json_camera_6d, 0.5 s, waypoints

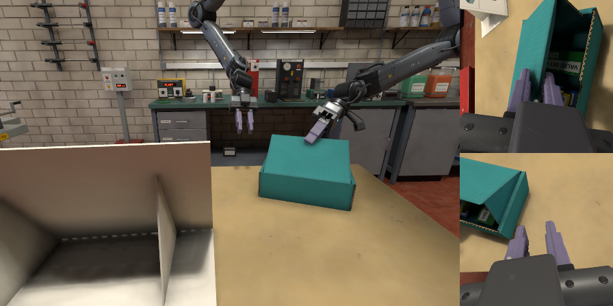R 51 -80 792, 5 89 -45, -99 -2 -14, 26. L 238 -34 706, -64 74 -17, 21 39 90, 19. Base. Camera 364, -1 -93 -36
{"right": {"position": [0.051, -0.080, 0.792], "rotation": [0.136, -0.454, -0.881, -0.990, -0.019, -0.143], "gripper": 0.026}, "left": {"position": [0.238, -0.034, 0.706], "rotation": [-0.735, -0.541, 0.409, 0.210, 0.391, 0.896], "gripper": 0.019}, "base": [0.000, 0.000, 0.000]}

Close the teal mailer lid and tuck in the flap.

{"right": {"position": [0.049, -0.080, 0.792], "rotation": [0.133, -0.451, -0.882, -0.990, -0.012, -0.143], "gripper": 0.026}, "left": {"position": [0.249, -0.010, 0.742], "rotation": [-0.773, -0.575, 0.269, 0.259, 0.101, 0.961], "gripper": 0.063}, "base": [0.000, 0.000, 0.000]}
